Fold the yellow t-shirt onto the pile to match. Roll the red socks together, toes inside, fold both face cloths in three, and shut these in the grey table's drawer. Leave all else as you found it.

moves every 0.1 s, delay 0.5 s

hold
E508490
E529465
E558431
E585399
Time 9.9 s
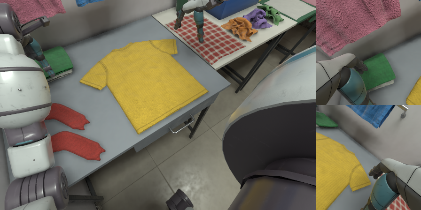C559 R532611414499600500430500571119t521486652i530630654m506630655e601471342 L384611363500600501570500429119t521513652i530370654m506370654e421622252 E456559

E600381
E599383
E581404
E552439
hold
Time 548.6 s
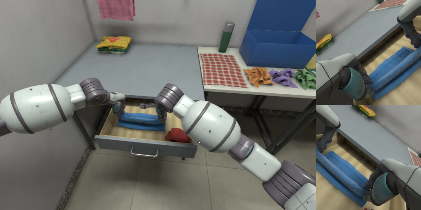C545 R502653379500600493498507600000t521544654i531563655m505562653e593620287 L449653385498600494475494404000t521458655i529437655m506439654e355582289 E507545

R502510509509500500500 L501509509508500498500
R502508508509500500500 L501508508508500498500
R501507507509500500500 L501507507508500498500
R501506506509500500500 L500506506509500498500
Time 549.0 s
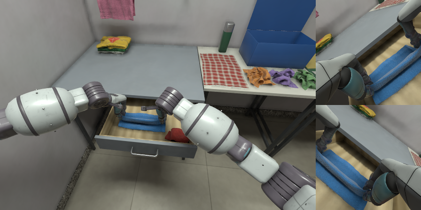C545 R503658382500600497497503600000t521544654i531564655m505562653e593621286 L449658389499600498475497403000t521458655i529437655m506439654e357585290 E507545

R501506505508500500500 L500506504508500498500
R501506504507500500500 L500506504507500498500
R501505504507499500500 L501505504507500498500e499505494
R501506502507499500500 L501505503506500499500
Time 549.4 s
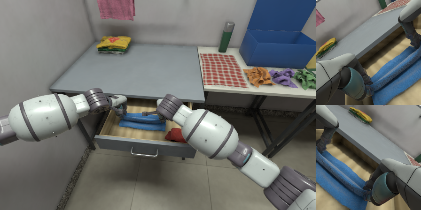C545 R503661386500600508498492600000t521544654i531564655m505562654e594623283 L449661393502600508475508404000t521457655i529436655m506438654e357588288 E507545

R501505502506500500500 L500504502506500499500
R500505502505500500500 L500505502505500499500
R500504502504500500500 L500504502504500499500
R500504502504500500500 L500504502504500499500
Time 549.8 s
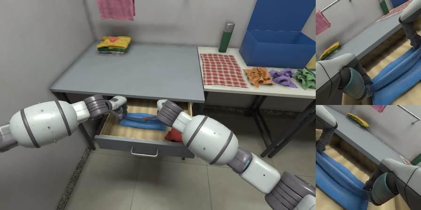C545 R504663389500598519498481598000t521544654i531564655m505562654e595626280 L450663395505598518475519405000t521457655i529436655m506438654e357592285 E507545

R501504502503500500500 L500503502504500499500
R501504501503500500500 L499504502503500499500
hold
hold
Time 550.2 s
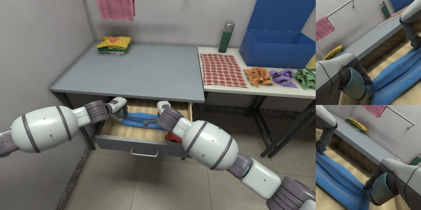C545 R504665390500596526498474596000t521544654i531564655m505562654e595628278 L450665397507597525476526407000t521457655i529436655m506438654e356594283 E507545

L500502501
R501503501
hold
hold
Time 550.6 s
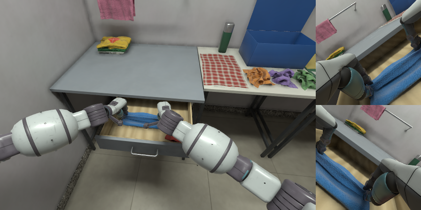C545 R504666391499595531498469595000t521544654i531564655m505563654e595629276 L450665398508595530476531408000t521457655i529436655m506438654e357597281 E507545

hold
R501500501 L499500501
R501497502 L499498501
R501495503499500500500e502495506 L500496503
R500495504498500500500 L500495504498500501500
R501495506498500500500 L500495506
R501497506497500500500 L500496507498500501500
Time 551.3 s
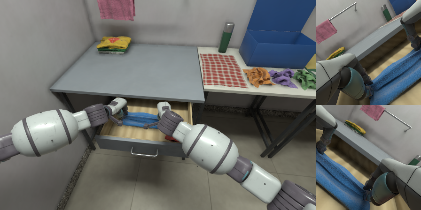C545 R504666391499595531498469595000t521544654i531564655m505563654e595629276 L450665398508595530476531408000t521457655i529436655m506438654e357597281 E507545

R501498506497500500500 L501499506498500501500
R501499505 L501499505497500501500
R501500503499500500500
hold
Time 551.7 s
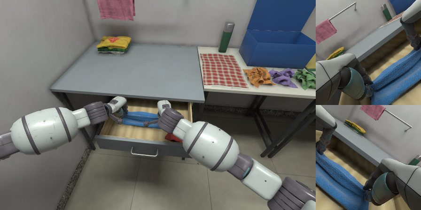C545 R504664392499596529498471596000t521544654i531564655m505562654e596628277 L450663398507596528476529407000t521457655i529436655m506438654e356596282 E507545

hold
hold
Rt502523492i498486494m501497498 Lt503475491i500514494m501503497
Rt501508496i499501499m500508500 L500500501t502491496i501499499m500491500
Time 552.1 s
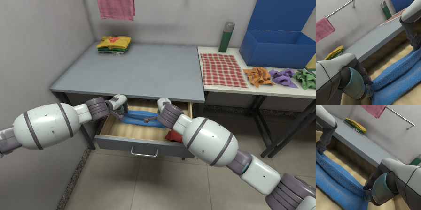C545 R504663394499596526498474596000t521544654i531564655m505562654e595626280 L450663400506597525476526406000t521457655i529436655m506438654e358594285 E507545

R500500501t500490499i500518500m500519501 Lt501509498i501483501m500477501
Rt501483499i500522499m500523500 L500500501t500515499i500476500m500481501
R500499500502500500500t501480500i500522498m500519500 L500500500502500499500t501517500i500475498m500482500
R500499500504500500500t500489500i500512499m500510500 L500499500504500499500t500511500i500486498
R500499499506500500500i500503500 L500499500506500498500t500503500i500495499m500495500
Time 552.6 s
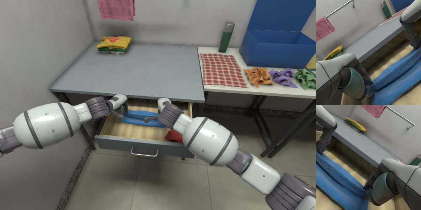C545 R504663394499597526498474596000t521545654i530565656m506563654e595626280 L450663400506597525476526406000t521457655i529437655m506437654e358594285 E507545

R500499500507500500500 L500498500507501498500i500501500
R500499500507500500500t500501500 L500500499507500498500
R500498500507500500500 L500498500507500498500
R500498500508500500500 L500499500507500498500
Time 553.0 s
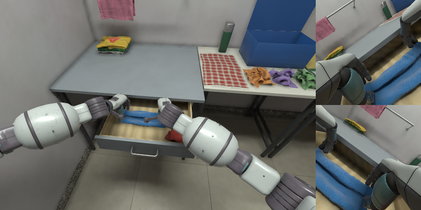C545 R504663394499596528498472596038t521529653i530588654m506587654e595626280 L450663400507596526476527407037t521471653i530413655m506415654e358594285 E507545

R500499500508500500500 L499498500508500498500e499508490
R500499500507500500500 L500499499507500498500
R500498500505500500500 L500498500506500499500
R500498500505500500500e503502497 L500499500505500499500
